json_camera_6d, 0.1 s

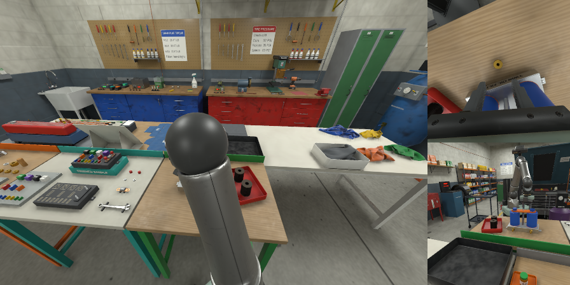R -107 197 707, 0 84 54, -93 -19 30, 46. Base. Camera 694, 0 -84 -55
{"arm": {"position": [-0.107, 0.197, 0.707], "rotation": [-0.355, 0.509, -0.784, -0.935, -0.195, 0.297], "gripper": 0.046}, "base": [0.000, 0.000, 0.000]}

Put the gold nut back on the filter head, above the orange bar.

{"arm": {"position": [-0.108, 0.243, 0.727], "rotation": [0.065, 0.543, -0.837, -0.998, 0.034, -0.055], "gripper": 0.046}, "base": [0.000, 0.000, 0.000]}
